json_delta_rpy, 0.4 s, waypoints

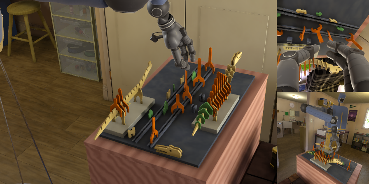R 813 -214 153, 42 3 -91, 51 82 26, 19, tips 0 -22 177, 15 20 178, -15 20 178. Base. Camera 284 -1552 927, 20 82 -53, 96 -27 -5

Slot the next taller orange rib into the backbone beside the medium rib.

{"arm": {"position": {"x": -0.4, "y": -1.2, "z": -77.8}, "thumb": {"thumb_x": 0.0, "thumb_y": 0.1, "thumb_z": 0.1}, "index": {"index_x": 0.0, "index_y": -0.3, "index_z": 0.0}, "middle": {"middle_x": 0.0, "middle_y": 0.1, "middle_z": -0.1}}}
